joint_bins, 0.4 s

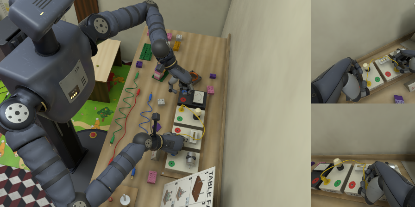R joints 60 26 -87 104 24 -44 106, 504 87 74, -6 69 -72, 100 8 0, 0, tips 19 37 105, 19 54 107, 7 44 69, -10 41 61, -21 40 56. L joints 44 70 -46 137 48 -76 79, 450 221 174, 6 -25 -97, -98 -22 0, 11, tips 17 -28 106, 17 -66 108, 7 -43 74, -10 -41 66, -21 -39 59. Torso joints 683. Base. Camera 620 -492 1104, -21 55 -81, 91 41 4

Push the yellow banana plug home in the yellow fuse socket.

126 126 127 124 128 129 127 0 129 131 126 129 124 126 128 128 125 128 129 125 128 129 126 128 128 128 127 128 128 128 31 128 128 128 128 128 128 128 128 128 128 128 128 128 128 128 128 128 128 128
